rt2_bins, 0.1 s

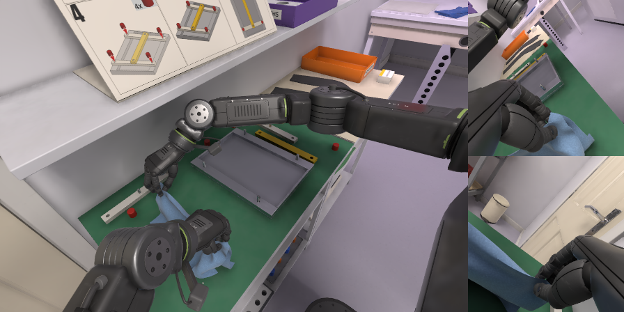R 606 92 88, 5 31 -95, 14 94 31, 0, tips 13 34 103, 18 44 106, 3 45 104, -11 39 102, -23 41 92. L 408 102 87, 1 -13 -99, -10 99 -13, 0, tips 13 -36 103, 18 -47 105, 4 -46 104, -11 -42 103, -24 -43 92. Base. Camera 231 228 522, 50 -53 -69, -76 -65 -6

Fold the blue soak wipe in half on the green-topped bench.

0 127 120 120 119 129 128 255 128 128 128 128 128 128 128 128 128 128 128 128 128 128 128 128 119 120 130 129 128 255 128 128 128 128 128 128 128 128 128 128 128 128 128 128 128 128 128 128
